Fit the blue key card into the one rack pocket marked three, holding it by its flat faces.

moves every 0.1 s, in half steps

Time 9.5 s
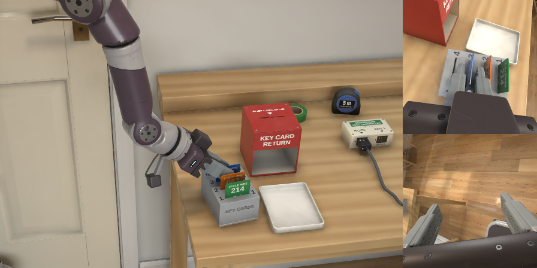C535 R339669463560572465423541452094e300560499 L519716531573564523530500405018e455614524

L472474492
L456456487
L444438485
L441428481500500500540
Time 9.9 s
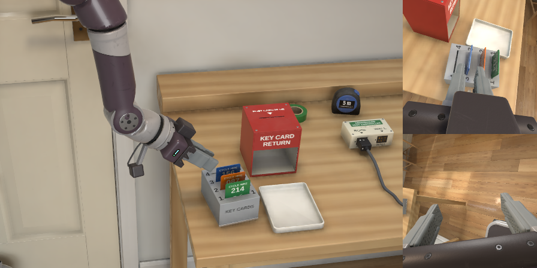C535 R339669463560572465423541452094e300560499 L510706528573564523530500405020e452605522

L442424483500498500540
L451430486500498500540
L463442489501500502536
L475460494
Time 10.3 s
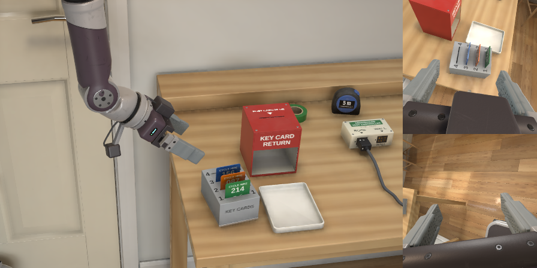C535 R339669463560572465423541452094e300560499 L500693525573564523530500404094e444590519

hold
hold
L499498503
hold
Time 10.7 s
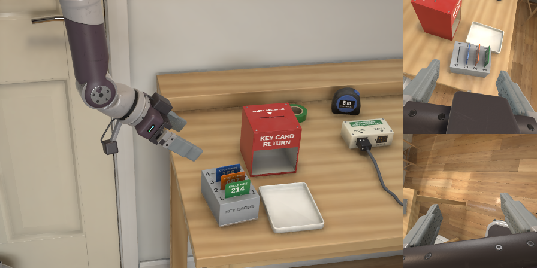C535 R339669463560572465423541452094e300560499 L500692524573565523530501405094e443588518

hold
hold
hold
hold
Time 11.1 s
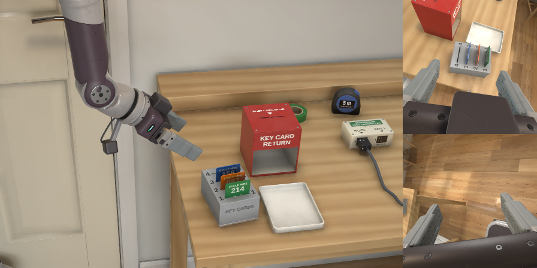C535 R339669463560572465423541452094e300560499 L500692525573565523530501405094e443588518

hold
hold
